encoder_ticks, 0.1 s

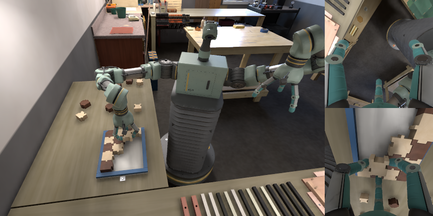R joints 97 55 -83 99 -126 128 -86, 479 -317 72, -5 3 -100, -7 -100 -3, 48, tips 0 -32 147, 28 16 147, -27 15 146. L joints 151 57 -107 110 -105 145 -92, 318 311 291, 0 0 -100, 0 -100 0, 142, tips 0 82 147, 71 -41 147, -71 -41 147. Torso joints 251. Base. Camera 982 -50 703, -75 -14 -64, -21 98 3
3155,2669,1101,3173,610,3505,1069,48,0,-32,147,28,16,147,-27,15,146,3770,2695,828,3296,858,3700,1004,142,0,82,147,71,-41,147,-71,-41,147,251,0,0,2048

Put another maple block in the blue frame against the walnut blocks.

3149,2675,1108,3177,615,3497,1072,33,0,-20,142,13,6,141,-15,7,142,3770,2695,828,3296,858,3700,1004,142,0,82,147,71,-41,147,-71,-41,147,251,0,0,2048
